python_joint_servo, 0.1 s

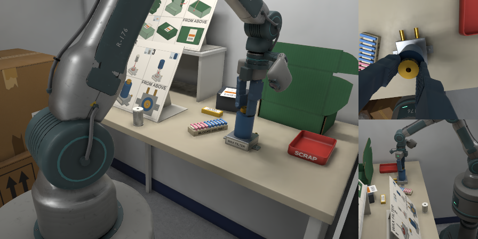R joints 13 24 98 0 59 -167, 557 -124 122, -1 0 -100, -44 -90 0, 33. Torso joints 117. Camera -202 -416 432, 74 54 -41, 60 -80 3
arm.servo_j([0.231, 0.423, 1.705, -0.002, 1.022, -2.912])
arm.gripper.move(0.033)
torso.move(0.117)

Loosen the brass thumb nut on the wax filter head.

arm.servo_j([0.228, 0.421, 1.710, -0.007, 1.014, -2.911])
arm.gripper.move(0.027)
